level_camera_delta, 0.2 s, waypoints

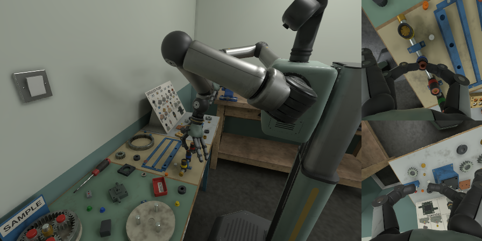R 245 378 1179, 1 100 1, -55 1 -84, 22, tips 0 -21 129, 23 102 129, 0 19 130, -23 102 129. L 52 481 691, -20 96 -18, -66 0 75, 12, tips 0 17 129, 23 -99 132, 0 -12 131, -23 -95 135. Base. Camera 553, 1 42 91, 100 -3 0

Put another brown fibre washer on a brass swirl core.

R500500500500500500499t500499500i500500500m500500500r500500500 L502501501500500500488t500499499i500499500m500503498r500500500 B500500500
